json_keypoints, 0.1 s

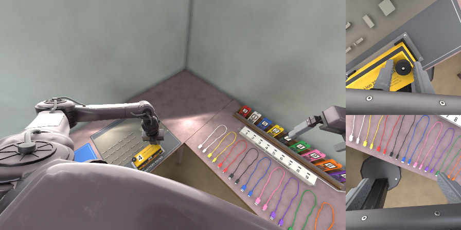R 418 -324 1256, 0 0 -100, 0 -100 0, 110. L 370 227 903, 0 0 -100, 39 -92 0, 32. Base. Head 20 54. Camera 123 25 1609, 54 20 -81, 34 -94 0
{"right": {"points": [417.8, -324.6, 1375.8, 417.6, -259.5, 1255.8, 417.6, -389.5, 1255.7]}, "left": {"points": [370.2, 226.8, 1023.0, 379.8, 203.2, 902.9, 359.7, 251.0, 903.1]}, "base": [0.0, 0.0, 0.000], "head": [0.351, 0.950]}

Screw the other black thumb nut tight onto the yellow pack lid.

{"right": {"points": [417.8, -324.7, 1375.8, 417.8, -259.7, 1255.8, 417.7, -389.7, 1255.8]}, "left": {"points": [370.6, 227.1, 1023.7, 379.1, 206.9, 903.6, 361.2, 248.0, 903.8]}, "base": [0.1, 0.0, 0.000]}
